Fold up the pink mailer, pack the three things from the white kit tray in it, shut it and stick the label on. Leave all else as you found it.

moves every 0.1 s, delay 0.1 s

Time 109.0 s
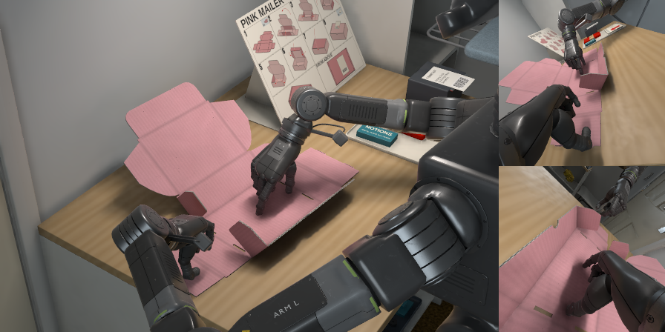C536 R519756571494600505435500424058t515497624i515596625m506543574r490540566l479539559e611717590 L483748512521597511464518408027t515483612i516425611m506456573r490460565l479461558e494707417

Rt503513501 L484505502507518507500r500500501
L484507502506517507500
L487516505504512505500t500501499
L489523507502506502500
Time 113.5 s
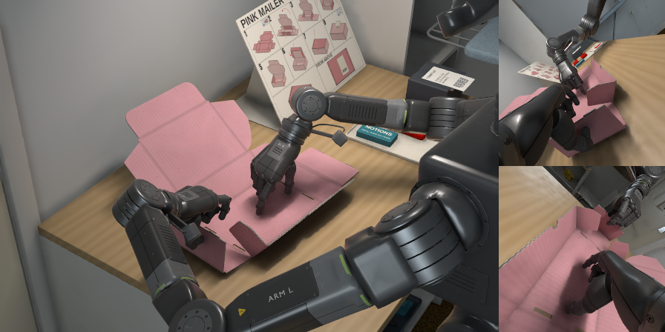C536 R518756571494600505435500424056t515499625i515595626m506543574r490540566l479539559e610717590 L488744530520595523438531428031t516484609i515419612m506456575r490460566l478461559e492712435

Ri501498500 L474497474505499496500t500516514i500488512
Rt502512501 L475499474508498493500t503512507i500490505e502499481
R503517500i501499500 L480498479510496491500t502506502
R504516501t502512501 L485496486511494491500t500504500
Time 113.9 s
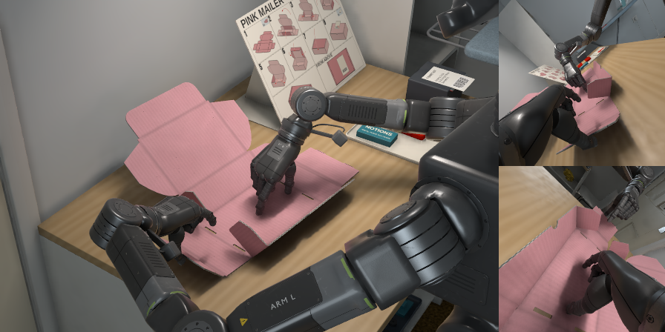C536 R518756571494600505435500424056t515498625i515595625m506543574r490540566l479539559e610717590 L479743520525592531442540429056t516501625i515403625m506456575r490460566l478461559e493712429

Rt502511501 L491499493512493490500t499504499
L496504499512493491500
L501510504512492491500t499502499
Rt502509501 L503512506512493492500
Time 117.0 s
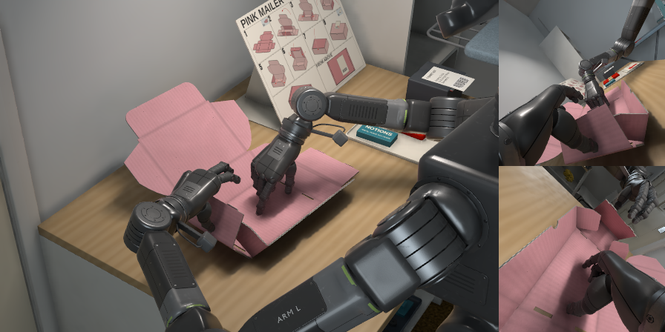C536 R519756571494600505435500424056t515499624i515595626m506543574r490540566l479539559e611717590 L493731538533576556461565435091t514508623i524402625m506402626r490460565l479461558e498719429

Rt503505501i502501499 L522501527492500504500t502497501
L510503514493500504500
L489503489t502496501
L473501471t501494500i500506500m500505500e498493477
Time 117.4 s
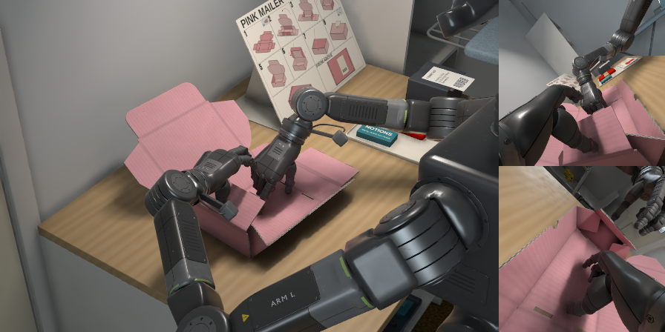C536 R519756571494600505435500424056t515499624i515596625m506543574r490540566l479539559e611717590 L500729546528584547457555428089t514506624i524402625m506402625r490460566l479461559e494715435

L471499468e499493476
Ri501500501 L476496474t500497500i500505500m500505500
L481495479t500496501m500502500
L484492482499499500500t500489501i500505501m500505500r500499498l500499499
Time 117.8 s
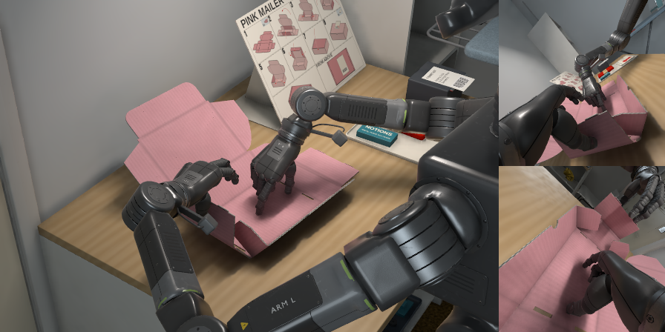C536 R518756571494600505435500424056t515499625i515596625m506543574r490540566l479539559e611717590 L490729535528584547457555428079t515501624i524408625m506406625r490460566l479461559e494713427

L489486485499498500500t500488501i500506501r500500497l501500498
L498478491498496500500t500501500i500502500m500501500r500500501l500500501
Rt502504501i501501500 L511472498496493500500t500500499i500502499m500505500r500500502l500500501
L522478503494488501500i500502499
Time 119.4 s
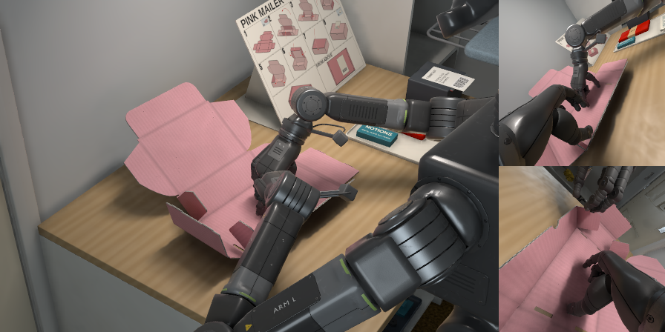C536 R519756571494600505435500424056t515499624i515596625m506543574r490540566l479539559e611717590 L522736533496596526518527405034t516477623i523428625m506427624r490460565l479461559e498719428

Rt503502501 L490526509498499500500i501495501
L483512516494500499500
L480501521487500497500e485487534
Ri502502500 L484496518486500497500
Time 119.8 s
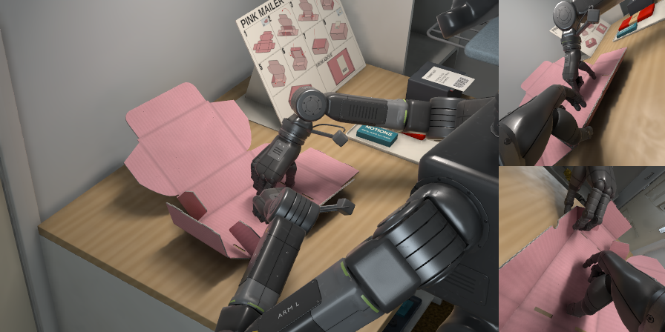C536 R519756571494600505435500424056t515498624i515596625m506543574r490540566l479539559e611717590 L520746536496597522520523405041t515481624i524425626m506425625r490460566l479461560e500722430

Rt504503501 L491496510491500499500
Rt503503501 L497499503
Lt500498500
hold
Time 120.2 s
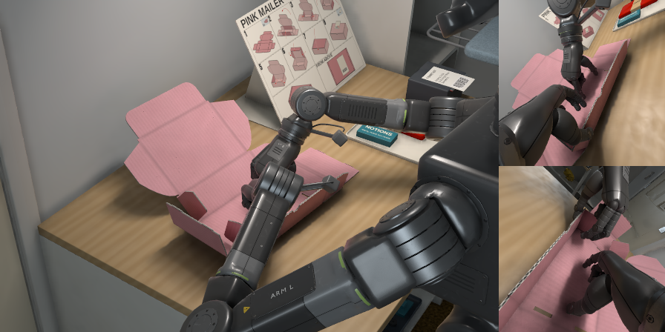C536 R518756571494600506435500424056t515499625i515596625m506543574r490540566l479539559e610717590 L516746539498600509520510402043t515483625i524425626m506425625r490460566l479461560e496718439

L499501502499500499500
L497507505493500498500
Rt503502500 L494514508487500497500t500498499
L495521508484500497500
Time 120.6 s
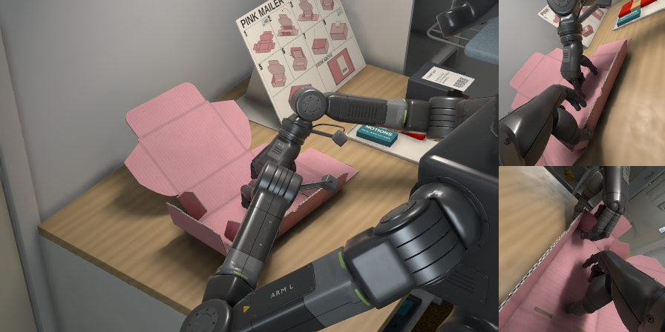C536 R519756571494600506435500424056t515499625i515596625m506543574r490540566l479539559e611717590 L515746540499600506520506402042t515483625i524425626m506425625r490460566l479461560e496718440

Rt503501500 L497524505485501497500t499497499
Ri501501501 L499522503486501496500
L499517502488500495500
L499510502
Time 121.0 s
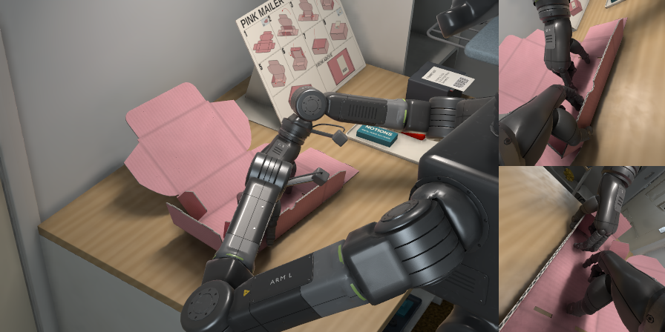C536 R519756571494600505435500424056t515499624i515596625m506543574r490540566l479539559e611717590 L514755541504599486519485403041t515481624i524425626m506425625r490460566l479461560e496718450

R503512501t501504501i501500500 L500509499496500498500t500500501
R505494503t500504500i500498499 L500509498i500497501
R507472506 Li500496501
R507450509i500496500 Li500495501m501497501
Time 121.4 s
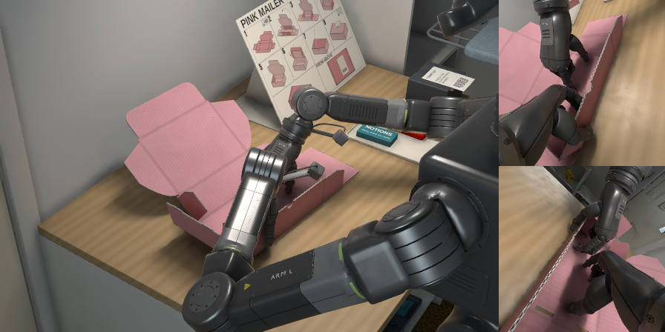C536 R520756571495600505435501424053t515501625i515596626m506543574r490540566l479539559e611717591 L514755542507598482519481404039t515481624i524428625m506427624r490460566l479461560e496717452

R507442509t500505500i500494501 Li500494501m501496502
R507451509498503500500t501517500i501482501m500500497r500501498l500501498 Li500493501m501495502
R506463511497506499500t500503500i500498500m500500499r500501500l501500500 Li501492501m501495502
R506482514495511499500t500494500i500504499m500500501r500500501l500500501 Lm501494503
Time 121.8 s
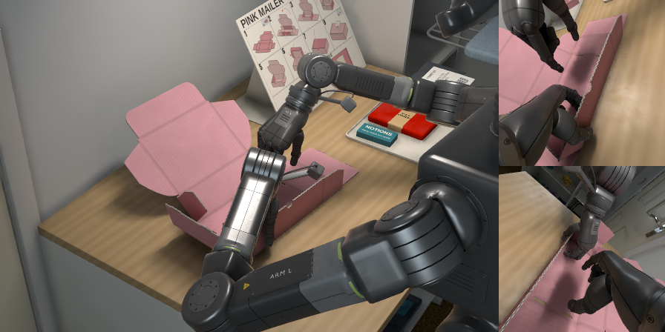C536 R523735575495600504433499426036t515512625i515582626m506543573r490540565l479539558e612708596 L514755542507598482519481404039t515481625i523428625m506427624r490460566l479461560e496717452

R504495516493516499500m500500502 Li501491502
R504504516492518498500
R504504516492518498500 Li500490502m500493503
R504505516492518498500 Li500489501
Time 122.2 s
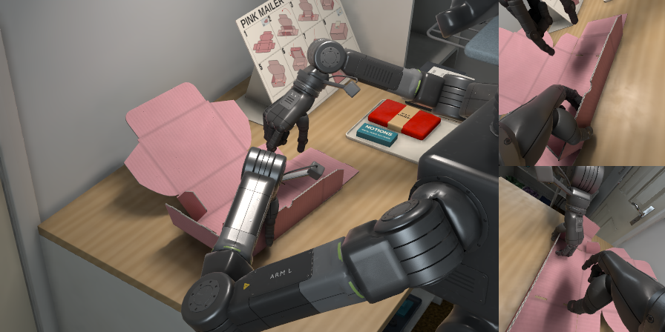C536 R524732580496600496421495439048t515503625i515590625m506543574r490540566l478539560e616709597 L514755542507598482519481404038t515481625i524428625m506427625r490460566l479461560e496717452

R504505516491519498500 Lm500492502
R504506516492519498500 Li501488501m501492502
R504505517492518498500 Li501488501
R504505516492518499500 Lt500500499i501487501m501491502
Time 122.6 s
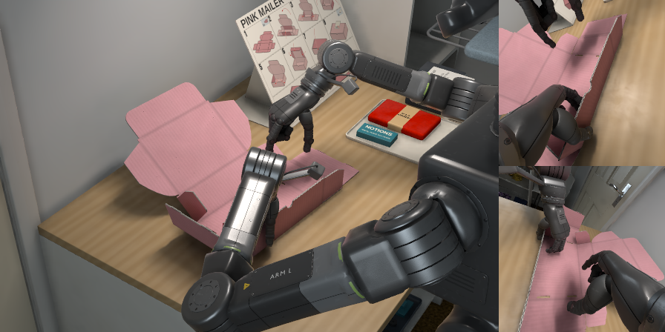C536 R526734586497599486408492462049t515502625i515590625m506543574r490540566l478539560e622711597 L514755542507598482519481404039t515481625i523428625m506426625r490460566l479461560e496717452

R504505516492518499500
R504505516492518498500 Li501487501
R504505517492518498500 Li501486501
R505505516492518498500e514500501 Lm501491503
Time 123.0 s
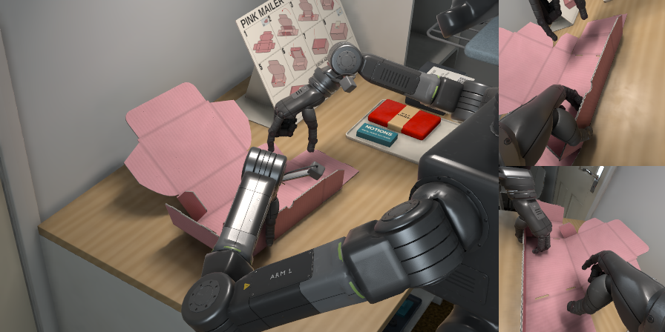C536 R528736592494597476401491487049t515502625i515590625m506543574r490540566l478539560e627713597 L514755542507598481519481404039t515481624i523427625m506426625r490460566l479461560e496717452

R505505516492519498500 Lt500500501i501486501
R504505516492518498500 Li501485501
R504506516492518498500
R504505516492518498500 Lm501490503
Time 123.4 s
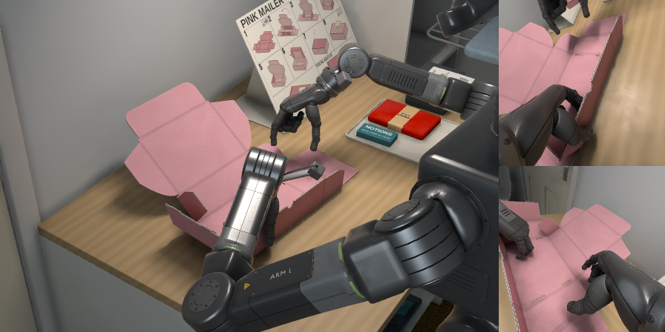C536 R529738598490594467401494513049t515502625i515590625m506543574r490540566l478539560e632713598 L514755542507598481519480404041t515482624i523427625m506426625r490460566l479461560e496717452

R505505516492519499500 Li502484501
R505505516492518499500
R504505516492518498500
R504506515492518498500 Li502484500
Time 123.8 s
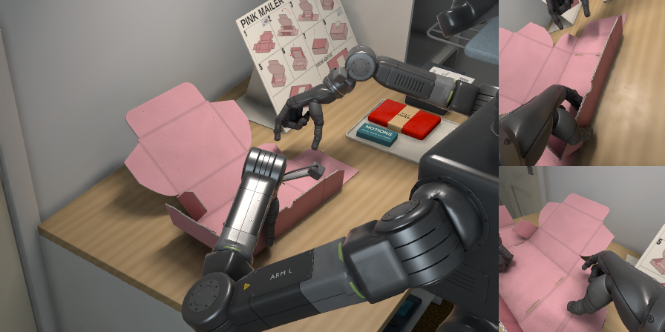C536 R531740605481589459409500541049t515502625i515590625m506543574r490540566l478539560e637714597 L514755541507598482519481404041t515482625i523426626m506425625r490460566l479461560e496717452

R501507517493517498500
R486512522495511499500
R471516525498505499500
R473513518
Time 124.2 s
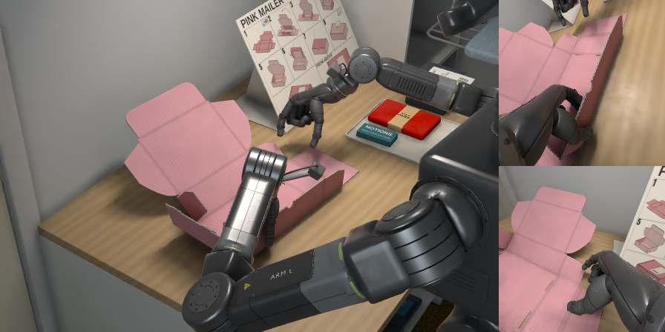C536 R530742611475586456418506557049t515502625i515590625m506543574r490540566l478539560e636715596 L514755541506598482519481404042t515482625i524424625m506425625r490460566l479461560e496717452

Lt500499499
Lm501490502
R500500500 Lm501489502
hold
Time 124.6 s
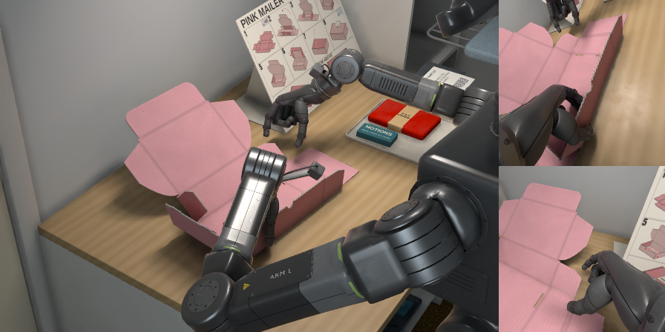C536 R524746615475586456419506558049t515502625i515590625m506543574r490540566l478539560e628715596 L514755542507598482519481404041t515481624i524424625m507425625r490460566l479461560e496717452

hold
Lt500501501i501487501
R498502501
hold
hold
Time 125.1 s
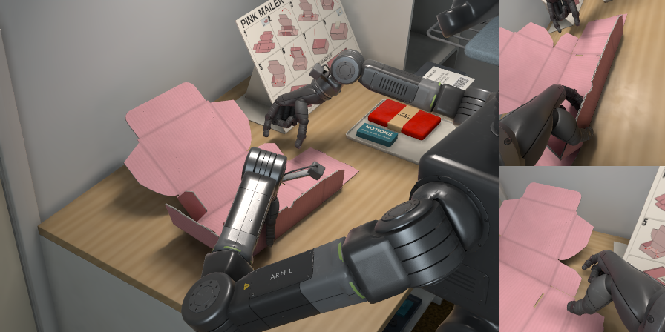C536 R523746615475586456419506558049t515502625i515590625m506543574r490540566l478539560e628715596 L514755541507598482519481404043t515482625i524424625m507425625r490460566l479461560e496717452

hold
R495512494 Li501488501m500490503
R492521488 Lt500499500
R500517482
R512500482 Lt499498500i502488501
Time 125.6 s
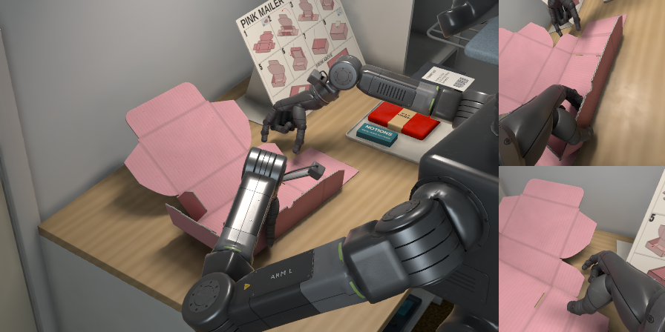C536 R522750613475586456419506558049t515502625i515590625m506543574r490540566l478539560e627717594 L514755542507598482519481404043t515482625i523424625m506425625r490460566l479461560e496717452

R521489480501500501500
R524487478 Li502488501
R522489473500499501500
R516491470500498502500e525499499 Lt500499499
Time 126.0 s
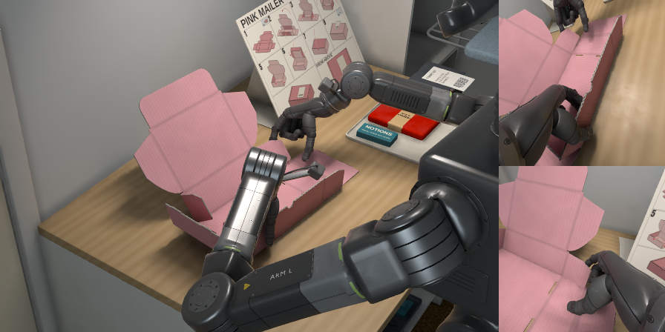C536 R529748605474587457419505558050t515502625i515592625m506543574r490540566l478539560e636719594 L514755542507598482519481404042t515481625i523424626m506425625r490460566l479461560e496717452

R505493467500498503500
R495495467500499503500i500497501 Li502489500
R483497470501498503500 Li502489501
R474500476502496502500
